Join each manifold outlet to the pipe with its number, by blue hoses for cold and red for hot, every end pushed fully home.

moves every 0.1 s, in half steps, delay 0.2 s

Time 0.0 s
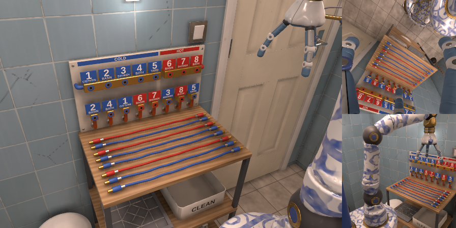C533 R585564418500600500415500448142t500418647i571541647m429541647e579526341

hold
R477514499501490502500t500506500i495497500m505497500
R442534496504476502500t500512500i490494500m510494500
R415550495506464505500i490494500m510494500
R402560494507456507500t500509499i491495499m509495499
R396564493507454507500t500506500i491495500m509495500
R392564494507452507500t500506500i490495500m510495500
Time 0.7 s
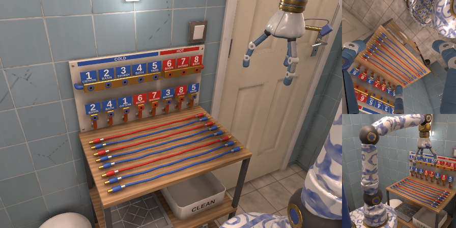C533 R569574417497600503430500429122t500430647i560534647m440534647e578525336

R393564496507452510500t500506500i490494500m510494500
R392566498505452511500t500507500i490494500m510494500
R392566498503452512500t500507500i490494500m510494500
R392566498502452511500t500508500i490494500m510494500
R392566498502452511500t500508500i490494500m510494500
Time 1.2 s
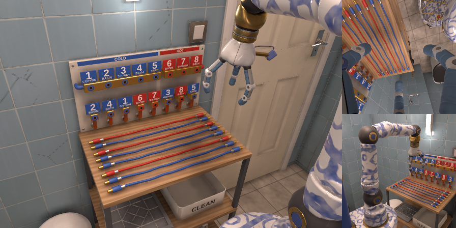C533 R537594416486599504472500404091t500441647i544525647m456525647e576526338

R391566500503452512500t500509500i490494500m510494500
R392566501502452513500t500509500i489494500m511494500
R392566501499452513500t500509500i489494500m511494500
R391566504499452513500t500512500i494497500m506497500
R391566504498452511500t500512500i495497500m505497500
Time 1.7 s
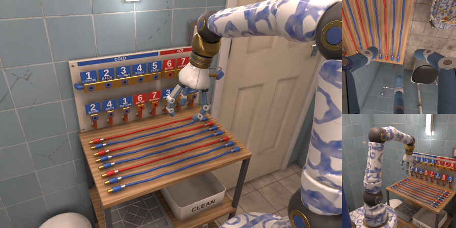C533 R507612416477597495517499401059t500455647i529517647m471517647e568529352

R392566506498452511500t500512500i497498500m503498500
R392566506498454511500t500501499i497498499m503498499e454554589
R400560506498458511500t500512496i482490493m518490493e467564597
R410554506495460511500t500503500i499500500m501500500e476574599
R438536506496472508500i502501501m498501501e484558572
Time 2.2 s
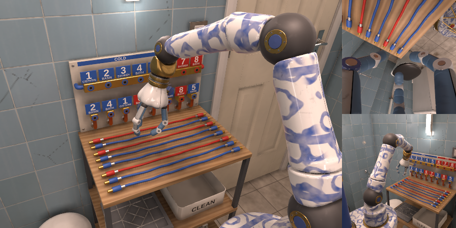C533 R481628416474595483553499415042t500466646i523513646m477513646e555542376

R473516506t500500501i503501501m497501501e494528531
Rt500501501i504502501m496502501
hold
Ri503502501m497502501
B503501500
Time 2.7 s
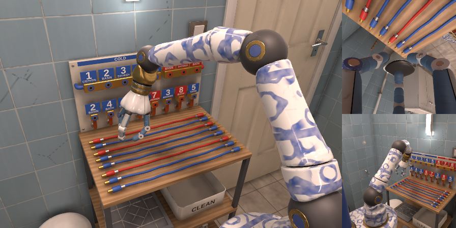C533 R473633417474594478564500423039t500471647i523513646m477513646e552549385

B510504500
B519509500
R498500501500500500500 B528513500
B534515500
B536515500
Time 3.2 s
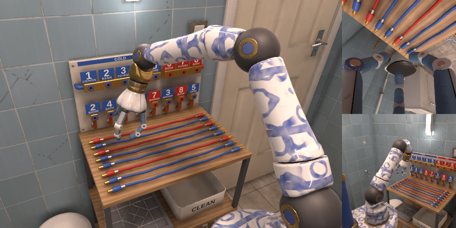C533 R465632423473594478563500423042t500471647i525514646m475514646e546549389

R500500500 B536515500
B531514500
B525512500
B516507500
B507503500
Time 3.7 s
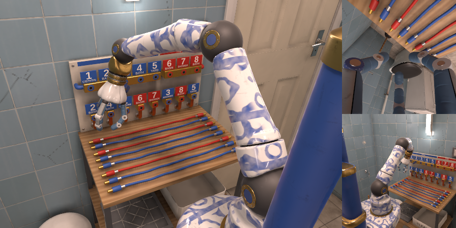C533 R451633433474594478563500423042t500471647i525514646m475514646e530549400

hold
hold
hold
hold
Rt500489500i487492500m513492500
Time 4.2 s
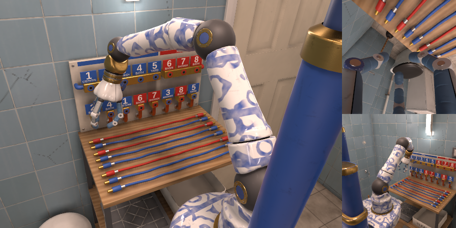C533 R449633434473594478563500423042t500471647i525514646m475514646e529549401

hold
hold
hold
Ri498499500m502499500
hold
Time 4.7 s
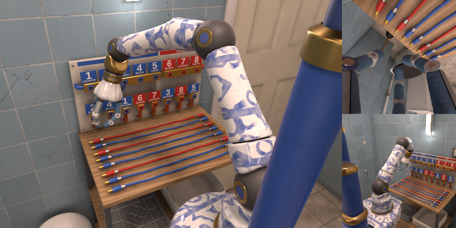C533 R449633434473594478563500423029t500460647i512507647m488507647e529549401

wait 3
R496522512
R491546526503500501500
R488572535508500504500e496538537
R490584538512500507500e502542542
R493576532511500505500e505542540
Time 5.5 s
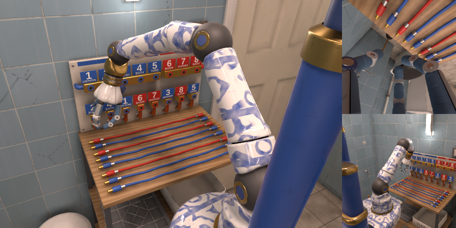C533 R448639437473594479564501423029t500460647i512507647m488507647e527555406

R493560522508500504500e508538533
R496532512e508522519
Re505508507
R500500500
hold
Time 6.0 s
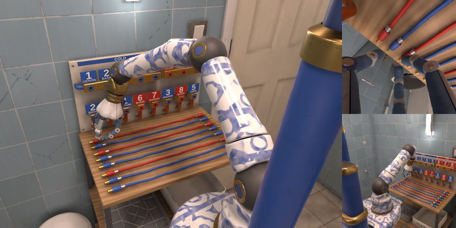C533 R446655444470594485564508423029t500460647i512507647m488507647e528563413

R500502500t500503500i497499500m503499500
R500520500t500505500i495497500m505497500e502512511
R501542502502502499500t500505500e506524520
R501552504t500505500i495497500m505497500e506532523
R499550506501502502500t500506500i495497500m505497500e506536523
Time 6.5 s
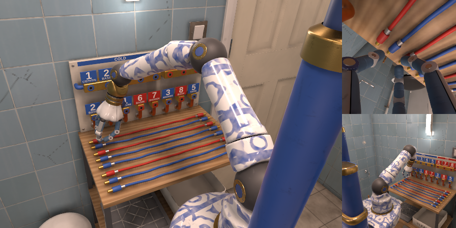C533 R446659444470594486563508423021t500464647i509505647m491505647e529565416

R499538503t500506500e505530518
R498526501t500506500e503520512
R500512500t500506500i497499499
Rt500501500m505499498
Rt500512495i486492490m520491487
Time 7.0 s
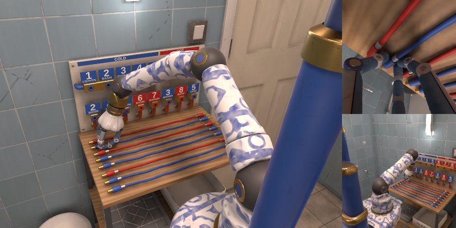C533 R446668444469594487562510423011t500472647i504502646m492502649e530572420

R501504497t500524489i473485477m533484473
R505482489499506498500t500532482i465481463m540479459e511486495
R511458480499514498500t500530483i465481464m539480460
R517446472497532499500t500525487i470484472m535483469
R517448464497548499500t500520491i474486478m531485475
